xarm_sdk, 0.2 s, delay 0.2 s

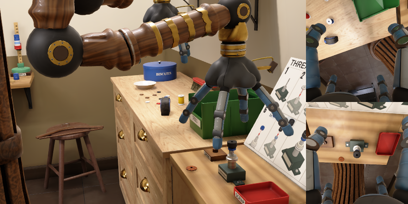R 445 -316 133, 0 0 -100, -91 -41 0, 194, tips 0 -107 180, 134 0 167, 0 107 181, -133 0 168. L 586 131 259, 0 0 -100, 0 -100 0, 195, tips 0 110 179, 110 0 179, 0 -110 179, -110 0 179. Camera -255 -940 444, 57 78 -25, 80 -60 -4
right.set_servo_cartesian([445.0, -315.8, 133.3, 179.9, -0.1, -65.9])
right.set_gripper_position(843)
right.move_thumb(0.0, -106.8, 180.1)
right.move_index(134.4, 0.0, 166.6)
right.move_middle(0.2, 106.7, 180.5)
right.move_ring(-132.9, 0.0, 167.7)
left.set_servo_cartesian([586.3, 131.3, 258.6, -179.9, 0.1, 0.0])
left.set_gripper_position(850)
left.move_thumb(0.0, 109.7, 178.8)
left.move_index(109.8, 0.0, 178.8)
left.move_middle(0.0, -109.8, 178.8)
left.move_ring(-109.8, 0.0, 178.8)

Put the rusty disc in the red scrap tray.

right.set_servo_cartesian([445.0, -315.8, 133.3, 179.9, 0.0, -60.9])
right.set_gripper_position(833)
right.move_thumb(0.0, -100.6, 179.1)
right.move_index(145.7, 0.0, 157.3)
right.move_middle(0.2, 105.2, 179.0)
right.move_ring(-145.4, 0.0, 157.5)
left.set_servo_cartesian([586.3, 131.3, 258.7, -179.9, 0.0, 0.0])
